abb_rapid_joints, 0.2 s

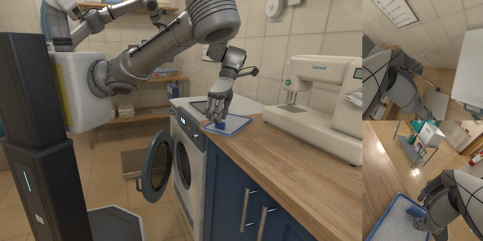R joints 59 125 -68 130 128 -105 -149, 233 -556 963, -1 0 -100, -98 21 0, 36, tips 14 24 134, 25 76 135, 6 77 135, -11 77 131. L joints 119 33 -77 56 -93 85 -132, 698 -40 1223, 0 0 -100, -100 0 0, 104, tips 9 10 133, 25 -112 135, 6 -113 135, -11 -113 131. Torso joints 614. Camera -444 -735 1211, 83 42 -35, 45 -89 0
T_ROB_R: MoveAbsJ [59.4,125.4,-67.6,129.9,127.8,-104.8,-149.4], vmax, fine, tool0;
T_ROB_R: g_MoveTo 36.2;
T_ROB_R: Set_thumb [14.2,24.1,134.0];
T_ROB_R: Set_index [24.8,75.9,135.1];
T_ROB_R: Set_middle [6.4,77.1,135.2];
T_ROB_R: Set_ring [-11.2,77.2,131.4];
T_ROB_L: MoveAbsJ [119.1,33.3,-76.9,55.6,-92.5,85.1,-131.5], vmax, fine, tool0;
T_ROB_L: g_MoveTo 103.7;
T_ROB_L: Set_thumb [8.8,9.9,133.1];
T_ROB_L: Set_index [24.9,-112.5,134.8];
T_ROB_L: Set_middle [6.5,-112.5,135.3];
T_ROB_L: Set_ring [-11.4,-113.2,131.3];
Set_torso [613.9];

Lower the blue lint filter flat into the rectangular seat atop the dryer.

T_ROB_R: MoveAbsJ [58.2,124.7,-69.3,130.7,125.9,-102.0,-149.5], vmax, fine, tool0;
T_ROB_R: g_MoveTo 31.5;
T_ROB_R: Set_thumb [14.9,25.9,134.0];
T_ROB_R: Set_index [24.8,73.8,135.1];
T_ROB_R: Set_middle [6.5,74.1,135.2];
T_ROB_R: Set_ring [-11.3,75.3,131.4];
T_ROB_L: MoveAbsJ [119.1,33.3,-76.9,55.7,-92.5,85.1,-131.5], vmax, fine, tool0;
